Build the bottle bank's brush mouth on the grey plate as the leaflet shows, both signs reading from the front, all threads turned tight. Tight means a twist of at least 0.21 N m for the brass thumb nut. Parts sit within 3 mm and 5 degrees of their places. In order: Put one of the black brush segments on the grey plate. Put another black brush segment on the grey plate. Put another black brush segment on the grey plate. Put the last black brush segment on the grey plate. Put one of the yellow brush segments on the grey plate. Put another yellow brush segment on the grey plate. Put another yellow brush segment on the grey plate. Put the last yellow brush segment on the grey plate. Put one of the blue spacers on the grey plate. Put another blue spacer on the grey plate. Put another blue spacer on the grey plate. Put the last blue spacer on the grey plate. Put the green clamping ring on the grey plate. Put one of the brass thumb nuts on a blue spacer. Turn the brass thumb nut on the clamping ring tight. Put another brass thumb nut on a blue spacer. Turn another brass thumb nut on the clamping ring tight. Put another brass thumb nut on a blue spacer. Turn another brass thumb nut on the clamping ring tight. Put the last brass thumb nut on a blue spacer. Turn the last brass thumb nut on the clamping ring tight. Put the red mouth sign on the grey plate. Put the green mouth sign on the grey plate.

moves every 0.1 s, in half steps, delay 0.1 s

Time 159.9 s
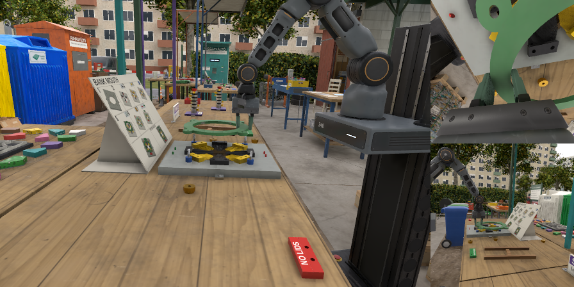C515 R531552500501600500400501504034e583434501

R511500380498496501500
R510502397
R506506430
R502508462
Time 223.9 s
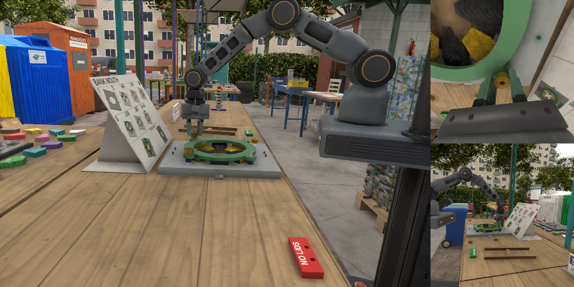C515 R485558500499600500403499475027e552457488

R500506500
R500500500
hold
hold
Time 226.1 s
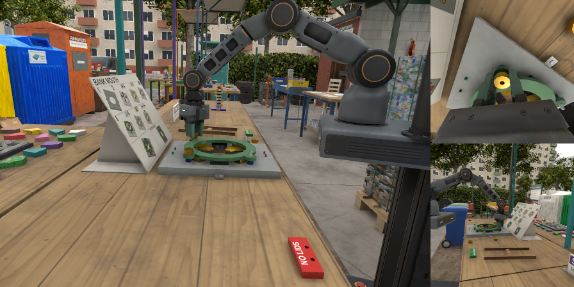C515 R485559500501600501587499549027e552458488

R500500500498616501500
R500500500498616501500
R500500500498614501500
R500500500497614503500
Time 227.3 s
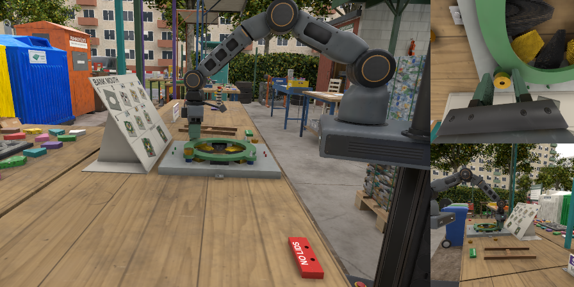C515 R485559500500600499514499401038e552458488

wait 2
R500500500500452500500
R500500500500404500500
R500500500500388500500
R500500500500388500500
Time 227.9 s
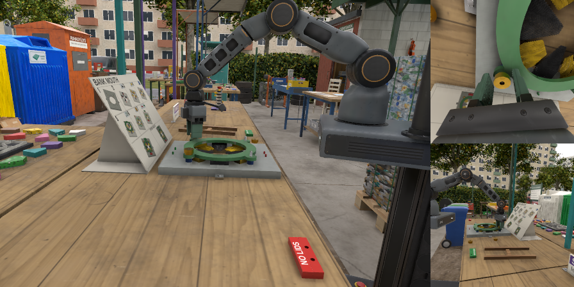C515 R485559500500600499566499425038e552458488

R500500500502388499500
R501500502503386500500
R502500499500388500500
R500500500500388500500
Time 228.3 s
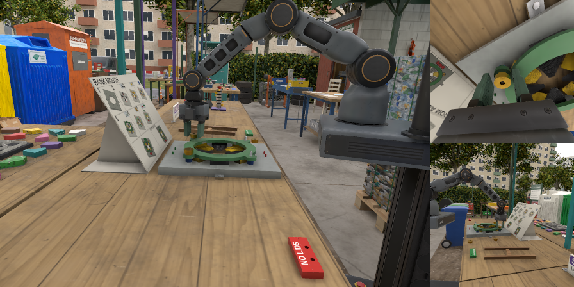C515 R485559500501600500600499500038e552458488

R500500500500386500500
R500500500500386500500
R500498500500388500500
R500500500501388502500
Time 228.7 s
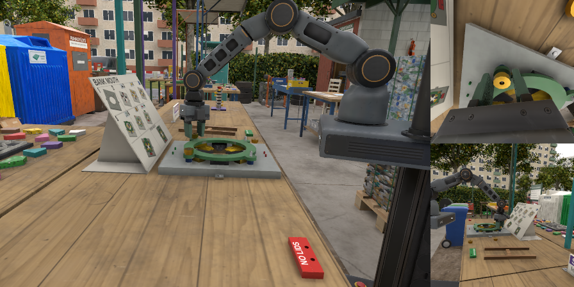C515 R485559500501600500565499576038e552458488

R500500500501388502500
R500500500502388499500
R500500500502388499500
R500500500500386500500
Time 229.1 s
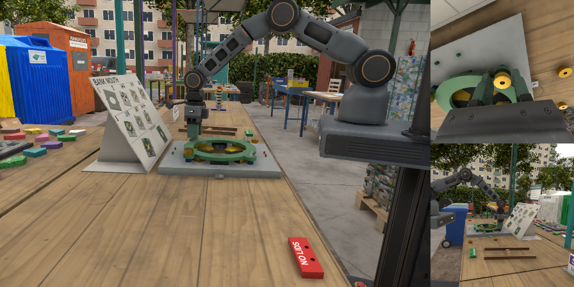C515 R485559500500600501495499600038e552457488

R500498500500386500500
R501500502503388500500
R500500500501388502500
R500500500500388500500
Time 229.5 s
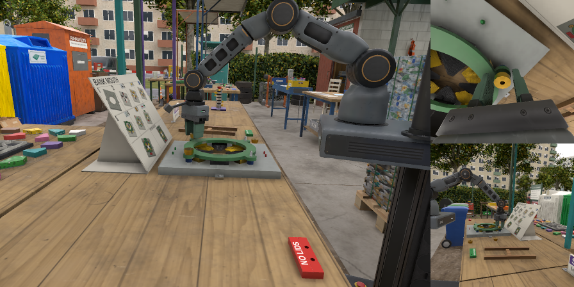C515 R485559500499600500415499552038e552457488

R500500500502388499500
R500500500502388499500
R500500500500386500500
R500500500500386500500
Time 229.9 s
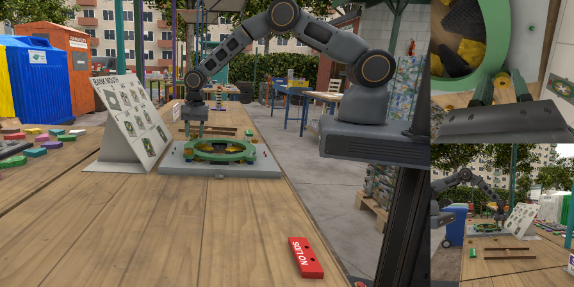C515 R485559500500600500402500480038e552457488

R500500500501388502500
R500500500501396502481
R500500500500436500500
R500500500500478500500
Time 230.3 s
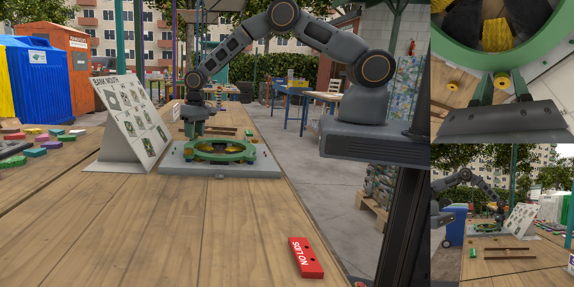C515 R485559500499600499447499415038e552457488

R500500500500496500500
hold
hold
hold
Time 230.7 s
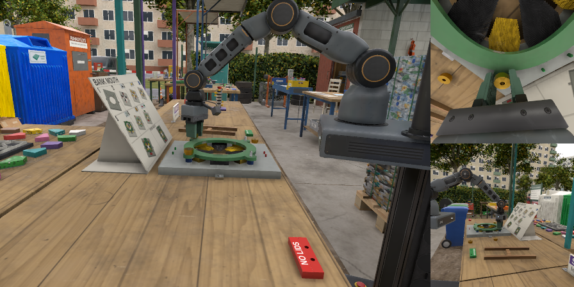C515 R485559500499600499449499414027e552457488

hold
R500498500500548500500
R500498500500596500500
R500498500498612501500
R500498500498612501500
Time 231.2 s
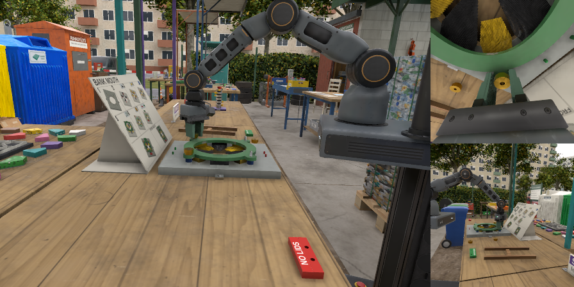C515 R485559500499600500416499446027e552457488

R500498500498612501500
R500498500498612501500
R500500500498614501500
R500500500498614501500
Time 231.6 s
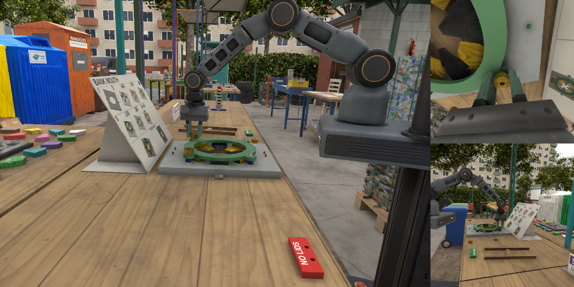C515 R485559500500600501404499529027e552457488

R500500500498612501500
R500500500498612501500
R500500500498614501500
R501500502498614501500
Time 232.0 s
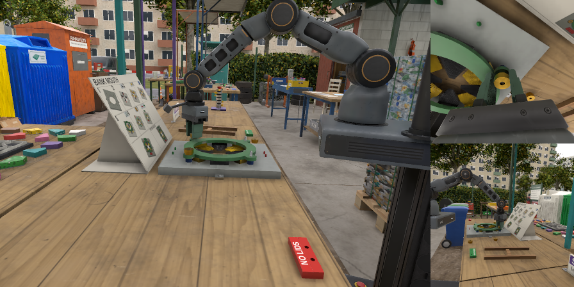C515 R485559500500600501460499591027e552458488

R501500502498612501500
R500500500498612501500
R502500499498614501500
R502500499498614501500
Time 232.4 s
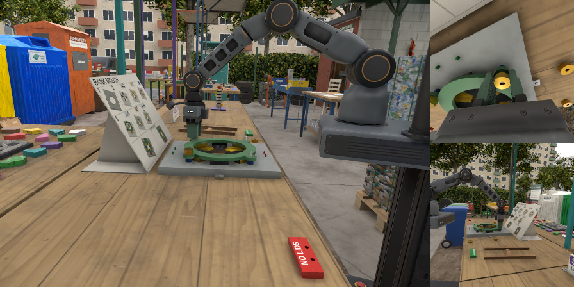C515 R485559500501600501543499590027e552458488

R502500499498614501500
R502500499498612501500
R502500499498612501500
R502500499498614501500
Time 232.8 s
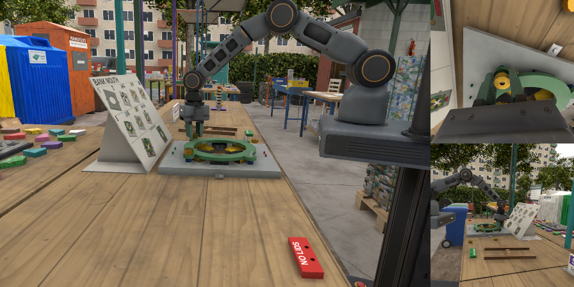C515 R485559500501600501596498526027e551458488

R500500500498614501500
R500500500498612501500
R500500500498612501500
R500500500498614501500
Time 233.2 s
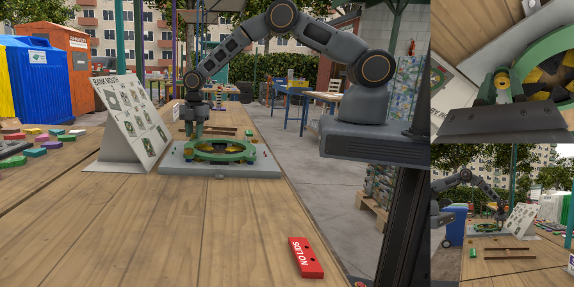C515 R485559500501600500583499444027e551458488

R500500500500614503500
R500500500498606501511
R500500500498564501500
R500500500500522500500
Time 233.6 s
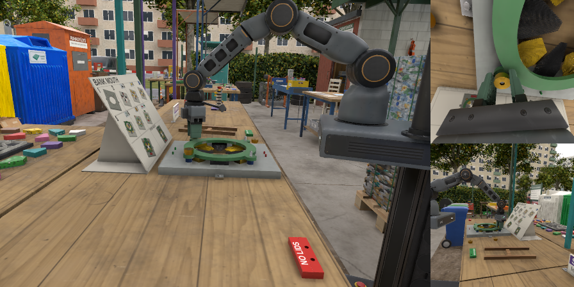C515 R485559500500600499518499402027e552458488

hold
hold
hold
R500498500501452502500
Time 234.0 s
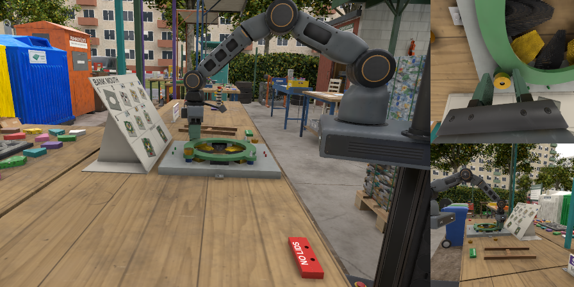C515 R485559500500600499519499402038e552458488

R500498500501404502500
R500500500500388500500
R500500500500388500500
R500500500500388500500
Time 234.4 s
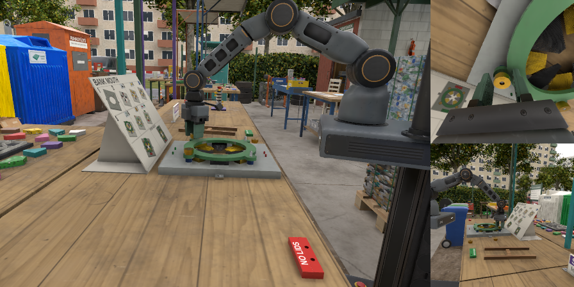C515 R485559500500600499580499440038e552458488

R500500500502388499500
R500500500502386499500
R500500500500386500500
R500500500500388500500
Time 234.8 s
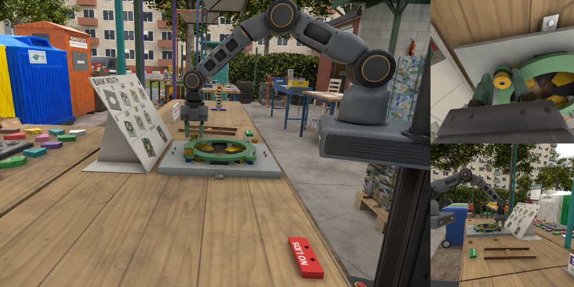C515 R485559500501600500595499532038e551458488

R500500500500388500500
R500500500500388500500
R500500500501386502500
R500500500501388502500
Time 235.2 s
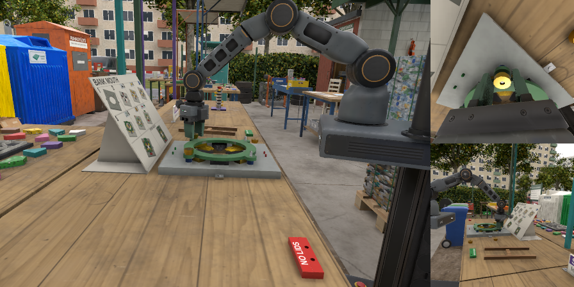C515 R485559500500600500547499588038e552458488

R500500500502388499500
R500500500502386499500
R500500500500386500500
R500498500500388500500
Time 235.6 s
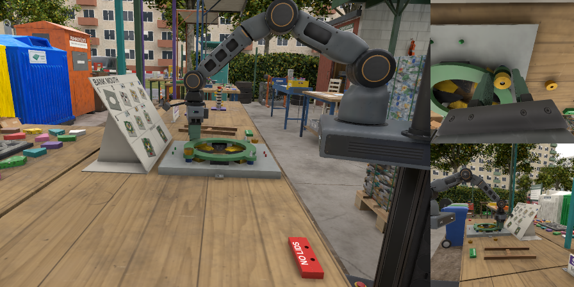C515 R485559500500600501464499593038e552458488

R501498502501388502500
R500500500501388502500
R500500500502388499500
R500500500502386499500
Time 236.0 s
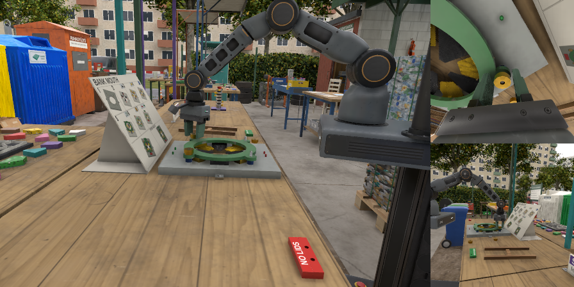C515 R485559500500600500403499523038e552457488

R500500500500386500500
R500500500500388500500
R500500500501388502500
R500500500501388502500
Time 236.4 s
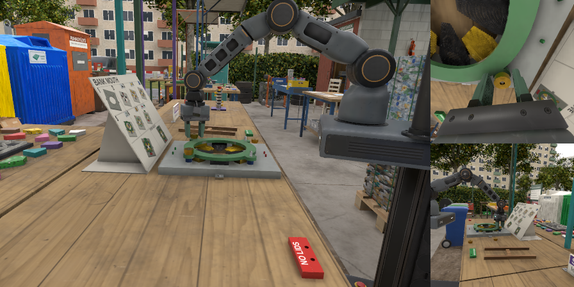C515 R485559500499600500419499441038e552457488

R500500500500396500481
R500500500500434500500
hold
hold
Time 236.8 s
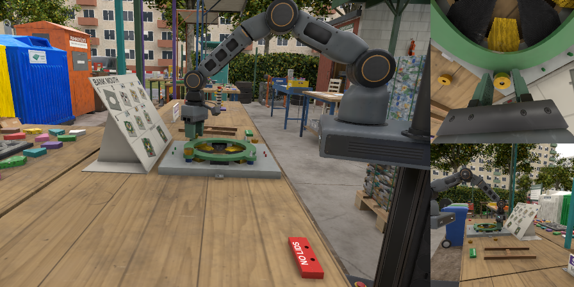C515 R485559500499600499448499414036e552457488

hold
hold
R500500500
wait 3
R500500500500546500500
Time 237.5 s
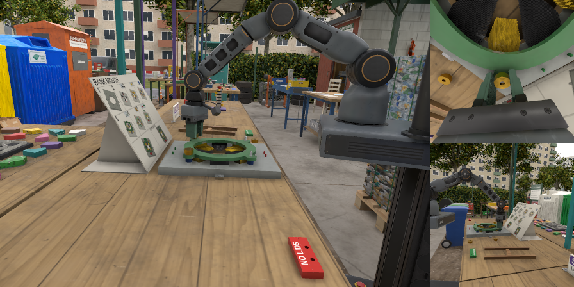C515 R485559500499600499448499415027e552457488

R500500500500594500500
R500500500500612500500
R500500500500614500500
R500500500497612500500
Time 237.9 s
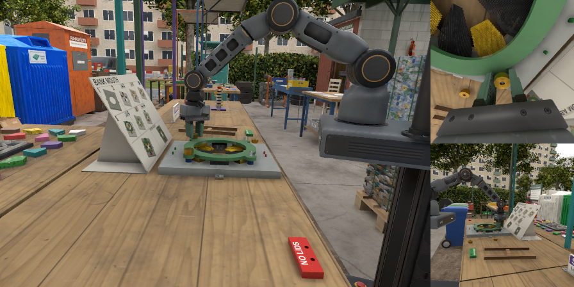C515 R485559500499600500406499466027e552457488

R500500500497612500500
R500500500498614501500
R500500500500614500500
R500500500498612501500
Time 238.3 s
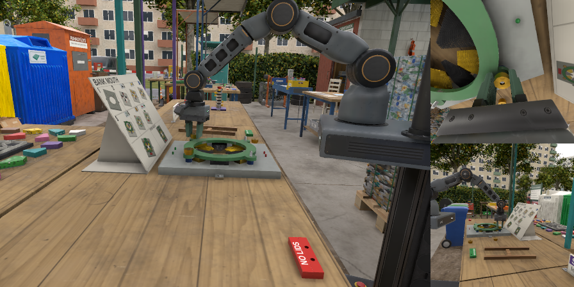C515 R485559500500600501413499549027e552457488

R500500500498612501500
R501500502497614500500
R501500502498612501500
R501500502498612501500
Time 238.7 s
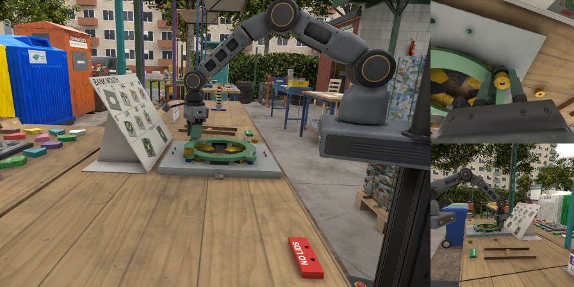C515 R485559500500600501491499600027e552458488

R500500500497612500500
R502500499497614500500
R502500499498614501500
R502500499498612501500
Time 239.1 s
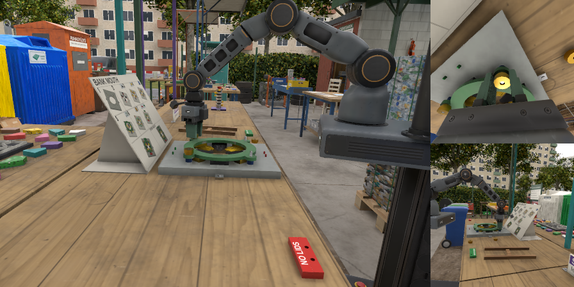C515 R485559500501600501562499579027e551458488

R502500499498612501500
R502500499498614501500
R502500499498614501500
R500500500498612501500
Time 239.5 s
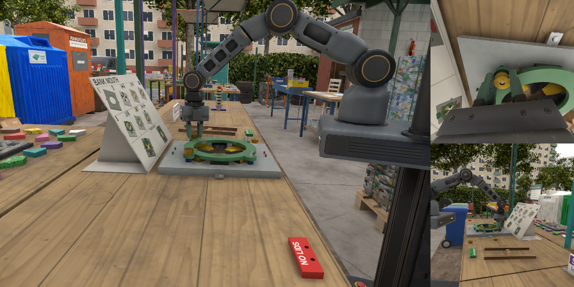C515 R485560500501600501600499494027e551458488

R500500500497612503500
R500500500497612503500
R500500500498614501500
R500500500500614500500
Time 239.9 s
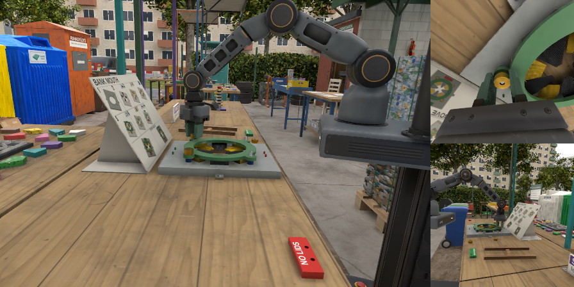C515 R485560500501600499569499428027e552458488

R500500500498604501511
R500500500498564501500
R500500500500524500500
hold
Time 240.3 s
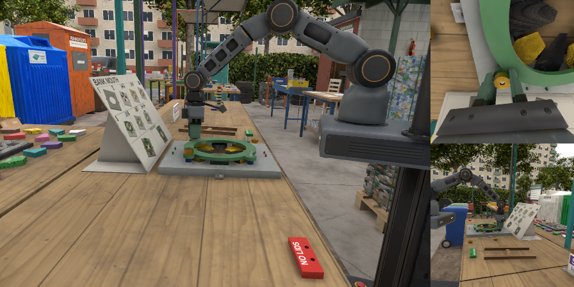C515 R485560500500600499515499401034e552458488

hold
hold
R500500500500452500500
R500500500500404500500
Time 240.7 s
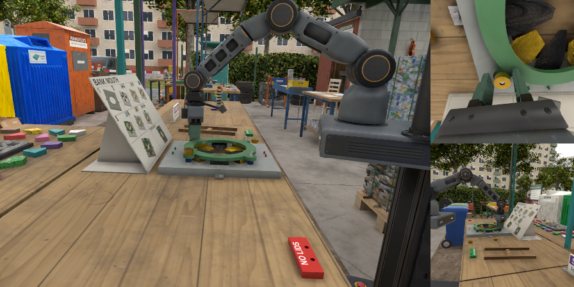C515 R485560500500600499528499404038e552458488

R500500500500388500500
R500500500500388500500
R500500500502386499500
R500500500503386500500
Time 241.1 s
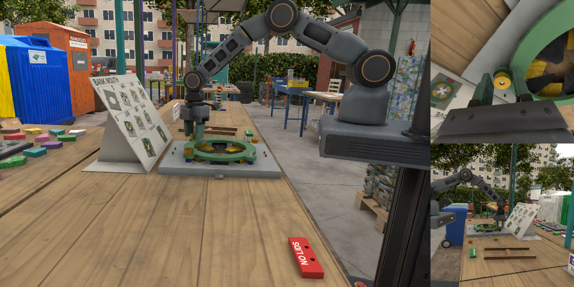C515 R485560500501600500591499459038e551458488

R500500500500388500500
R500500500500388500500
R500500500500388500500
R500500500500386500500
